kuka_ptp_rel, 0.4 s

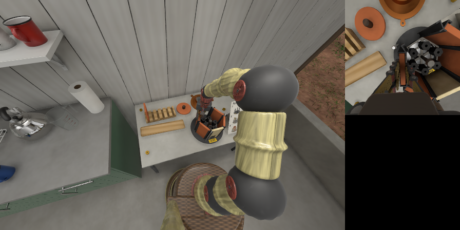R joints 0 5 37 100 0 38 13, 524 -4 162, 1 0 -100, -23 -97 0, 14. Torso joints 186. Base. Camera 47 193 924, 54 1 -84, 3 -100 0

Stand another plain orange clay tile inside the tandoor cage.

PTP_REL {A1 -0.01, A2 0.07, A3 0.05, A4 -0.01, A5 -0.02, A6 -0.07, A7 0.05}
GRIP(28.7)
